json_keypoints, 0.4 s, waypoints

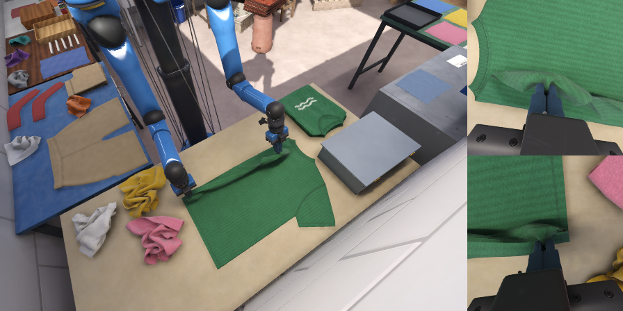R 502 -255 871, 0 0 -100, 1 -100 0, 5. L 567 209 930, 27 0 -96, 1 -100 0, 6. Base. Camera 948 -224 1792, -47 23 -85, 53 85 -6
{"right": {"points": [501.9, -255.1, 991.1, 501.7, -242.9, 871.1, 501.9, -267.6, 871.1]}, "left": {"points": [534.3, 209.3, 1045.9, 566.9, 196.4, 930.5, 566.7, 221.9, 930.4]}, "base": [0.0, 0.0, 0.000]}

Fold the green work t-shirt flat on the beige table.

{"right": {"points": [518.3, -255.4, 972.3, 518.4, -243.5, 852.3, 518.5, -267.8, 852.3]}, "left": {"points": [571.1, 210.4, 1002.3, 604.3, 196.7, 887.0, 604.0, 223.9, 886.9]}, "base": [-0.1, 0.1, 0.000]}
